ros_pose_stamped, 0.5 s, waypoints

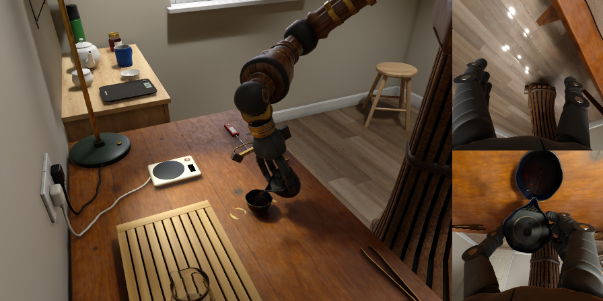R 405 -458 92, -8 34 -94, -74 -65 -18, 73, tips 0 -47 145, 23 37 146, 0 44 146, -23 37 146. L 699 237 95, 0 0 -100, 0 -100 0, 126, tips 0 76 145, 23 -74 147, 0 -74 147, -23 -74 147. Camera 1087 -307 628, -77 -34 -54, -39 92 -3
right_pose: {position: {x: 0.4049, y: -0.4582, z: 0.0919}, orientation: {x: -0.903, y: 0.390, z: 0.108, w: 0.144}}
right_gripper: {position: 0.0731}
right_thumb: {thumb_x: 0.0000, thumb_y: -0.0466, thumb_z: 0.1447}
right_index: {index_x: 0.0230, index_y: 0.0371, index_z: 0.1464}
right_middle: {middle_x: 0.0000, middle_y: 0.0442, middle_z: 0.1463}
right_ring: {ring_x: -0.0230, ring_y: 0.0366, ring_z: 0.1463}
left_pose: {position: {x: 0.6994, y: 0.2369, z: 0.0951}, orientation: {x: -1.000, y: 0.000, z: 0.000, w: 0.000}}
left_gripper: {position: 0.1261}
left_thumb: {thumb_x: 0.0000, thumb_y: 0.0758, thumb_z: 0.1449}
left_index: {index_x: 0.0230, index_y: -0.0741, index_z: 0.1465}
left_middle: {middle_x: 0.0000, middle_y: -0.0741, middle_z: 0.1465}
left_ring: {ring_x: -0.0230, ring_y: -0.0741, ring_z: 0.1465}

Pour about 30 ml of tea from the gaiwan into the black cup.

right_pose: {position: {x: 0.4054, y: -0.4590, z: 0.0931}, orientation: {x: -0.902, y: 0.390, z: 0.112, w: 0.147}}
right_gripper: {position: 0.0585}
right_thumb: {thumb_x: 0.0000, thumb_y: -0.0226, thumb_z: 0.1417}
right_index: {index_x: 0.0230, index_y: 0.0236, index_z: 0.1445}
right_middle: {middle_x: 0.0000, middle_y: 0.0307, middle_z: 0.1453}
right_ring: {ring_x: -0.0230, ring_y: 0.0241, ring_z: 0.1444}
left_pose: {position: {x: 0.6991, y: 0.2371, z: 0.0953}, orientation: {x: -1.000, y: 0.000, z: 0.000, w: 0.000}}
